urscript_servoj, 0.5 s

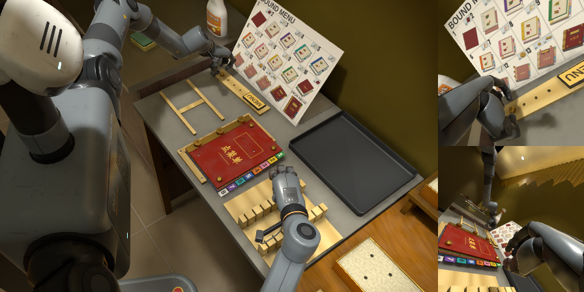R joints 38 31 -67 80 -36 30 76, 482 137 153, 5 64 -77, 5 77 64, 12, tips 17 32 123, 25 61 125, 6 61 124, -14 61 121. L joints 19 91 -80 67 9 1 119, 416 717 52, -1 -1 -100, -79 -61 1, 15, tips 17 -24 108, 26 -68 109, 6 -44 74, -13 -40 67. Torso joints 801. Base. Camera 261 -395 1042, 8 61 -79, 99 -13 -1
servoj([0.6596, 0.5431, -1.1616, 1.3956, -0.6248, 0.5288, 1.3343]) # right
rq_move(223) # right
set_thumb([0.017, 0.032, 0.123]) # right
set_index([0.025, 0.061, 0.125]) # right
set_middle([0.006, 0.061, 0.124]) # right
set_ring([-0.014, 0.061, 0.121]) # right
servoj([0.3264, 1.5901, -1.3963, 1.1738, 0.1537, 0.0125, 2.0811]) # left
rq_move(215) # left
set_thumb([0.017, -0.024, 0.108]) # left
set_index([0.026, -0.068, 0.109]) # left
set_middle([0.006, -0.044, 0.074]) # left
set_ring([-0.013, -0.040, 0.067]) # left
set_torso([0.801])
set_base([0.000, 0.000, 0.0000])

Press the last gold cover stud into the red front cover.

servoj([0.6621, 0.5441, -1.1619, 1.3968, -0.6243, 0.5292, 1.3375]) # right
set_index([0.025, 0.062, 0.125]) # right
set_middle([0.006, 0.060, 0.124]) # right
set_ring([-0.013, 0.061, 0.121]) # right
servoj([0.3640, 1.4944, -1.4345, 0.9549, 0.0381, 0.1213, 2.1957]) # left
set_middle([0.006, -0.044, 0.075]) # left
set_torso([0.799])
set_base([0.000, 0.000, -0.0001])
